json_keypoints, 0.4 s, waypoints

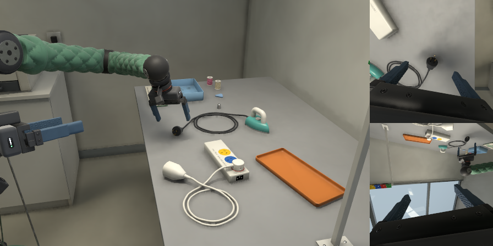R 578 -30 322, 49 87 -7, -84 45 -29, 110. L 558 521 83, 17 23 -96, -98 -4 -18, 110. Camera 1001 -460 610, -33 83 -46, 93 37 0
{"right": {"points": [519.1, -134.7, 330.7, 632.6, -59.6, 341.2, 522.9, -1.2, 302.8]}, "left": {"points": [537.9, 493.7, 198.4, 494.5, 518.9, 71.5, 622.2, 523.9, 95.4]}}

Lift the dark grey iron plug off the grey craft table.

{"right": {"points": [519.3, -134.9, 330.5, 632.7, -59.7, 341.1, 523.1, -1.3, 302.7]}, "left": {"points": [539.9, 493.9, 194.4, 495.0, 523.0, 68.8, 623.2, 524.2, 90.6]}}
